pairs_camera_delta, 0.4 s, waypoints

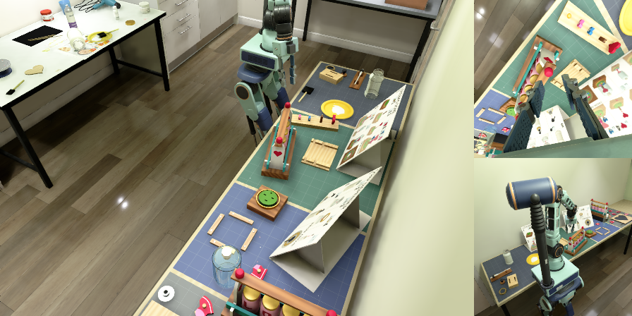R 227 -343 1553, 15 86 49, 86 -36 37, 37. Base. Camera 1141, 1 -72 -70

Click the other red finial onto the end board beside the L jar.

done
